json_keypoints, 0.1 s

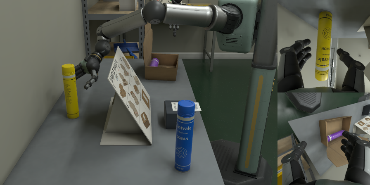R 467 -166 205, -17 55 -82, -23 79 57, 99, tips 0 -59 145, 23 58 147, 0 58 147, -23 58 147. L 579 716 135, 0 88 -47, -100 0 0, 73, tips 0 47 145, 23 -44 147, 0 -44 147, -23 -44 147. Base. Camera -201 1667 624, 41 -82 -40, -89 -45 -1
{"right": {"points": [488.0, -231.3, 303.6, 481.2, -212.5, 171.1, 453.2, -118.9, 239.4], "thumb": [0.0, -59.1, 145.1], "index": [23.0, 58.1, 146.7], "middle": [0.0, 57.8, 146.8], "ring": [-23.0, 57.9, 146.8]}, "left": {"points": [578.3, 610.6, 191.4, 532.3, 716.6, 134.8, 625.0, 716.3, 134.8], "thumb": [0.0, 46.8, 144.6], "index": [23.0, -44.2, 146.7], "middle": [0.0, -43.5, 146.6], "ring": [-23.0, -43.9, 146.9]}, "base": [0.0, 0.0, 0.000]}

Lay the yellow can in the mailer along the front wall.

{"right": {"points": [487.9, -231.0, 303.7, 481.2, -212.2, 171.2, 453.2, -118.6, 239.5], "thumb": [0.0, -59.4, 145.1], "index": [23.0, 58.5, 146.7], "middle": [0.0, 58.2, 146.7], "ring": [-23.0, 58.3, 146.7]}, "left": {"points": [578.1, 642.7, 182.9, 534.9, 748.8, 126.1, 623.1, 748.2, 126.4], "thumb": [0.0, 45.7, 144.6], "index": [23.0, -40.2, 146.7], "middle": [0.0, -39.5, 146.6], "ring": [-23.0, -39.9, 146.9]}}
